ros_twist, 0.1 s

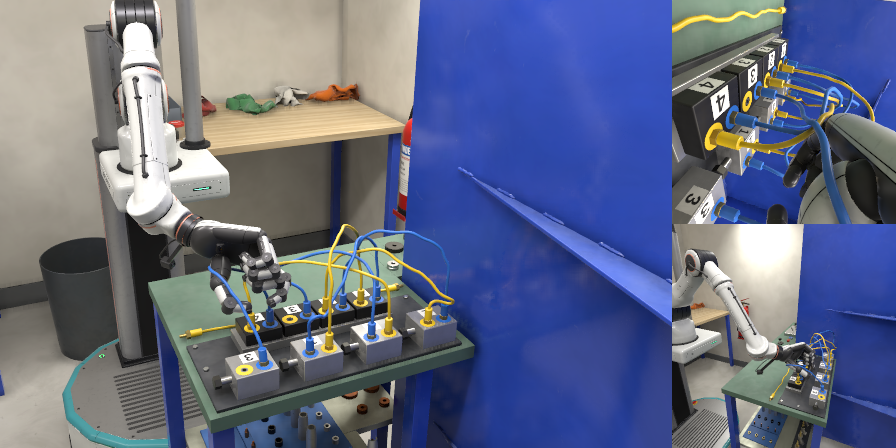R 826 42 141, 89 0 -47, 0 100 1, 12, tips 28 43 155, 25 91 156, 9 62 105, -14 57 94, -31 56 84. Base. Camera 1834 -303 787, -82 40 -41, 43 90 2

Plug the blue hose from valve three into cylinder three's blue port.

twist: {linear: {x: -0.003, y: -0.001, z: 0.006}, angular: {x: 0.00, y: 0.00, z: 0.00}}
gripper: {position: 0.014}
thumb: {thumb_x: 0.000, thumb_y: 0.000, thumb_z: 0.000}
index: {index_x: 0.000, index_y: 0.000, index_z: 0.000}
middle: {middle_x: 0.000, middle_y: 0.000, middle_z: 0.000}
ring: {ring_x: 0.000, ring_y: 0.000, ring_z: 0.000}
little: {little_x: 0.000, little_y: 0.000, little_z: 0.000}
cmd_vel: {linear: {x: 0.000, y: 0.000}, angular: {z: 0.00}}
